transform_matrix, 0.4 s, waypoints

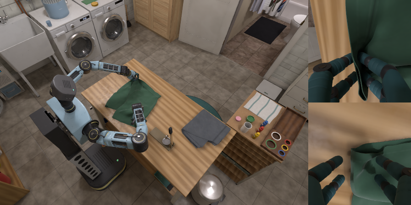R 399 -236 33, 1 0 -100, -26 96 0, 53, tips 19 -35 131, 19 34 131, -19 34 131, -19 -35 131. L 705 143 38, 55 1 -84, -84 -1 -55, 0, tips 20 3 132, 19 -12 132, -19 -7 132, -19 8 132. Base. Camera -21 -810 1334, 41 40 -82, 70 -71 1
right matrix: -0.964 -0.265 0.006 0.399 -0.265 0.964 -0.001 -0.236 -0.005 -0.002 -1.000 0.033; gripper: 0.053; thumb: 0.019 -0.035 0.131; index: 0.019 0.034 0.131; middle: -0.019 0.034 0.131; ring: -0.019 -0.035 0.131
left matrix: 0.008 -0.837 0.547 0.705 -1.000 -0.005 0.007 0.143 -0.003 -0.547 -0.837 0.038; gripper: 0.000; thumb: 0.020 0.003 0.132; index: 0.019 -0.012 0.132; middle: -0.019 -0.007 0.132; ring: -0.019 0.008 0.132
base: 0.000 0.000 0.000

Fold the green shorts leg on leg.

right matrix: -0.964 -0.264 0.007 0.399 -0.264 0.964 0.000 -0.236 -0.007 -0.002 -1.000 0.027; middle: -0.019 0.035 0.131
left matrix: 0.008 -0.837 0.547 0.705 -1.000 -0.006 0.007 0.144 -0.002 -0.547 -0.837 0.038; gripper: 0.001; thumb: 0.018 -0.023 0.114; index: 0.019 0.027 0.105; middle: -0.019 0.030 0.104; ring: -0.019 -0.028 0.105
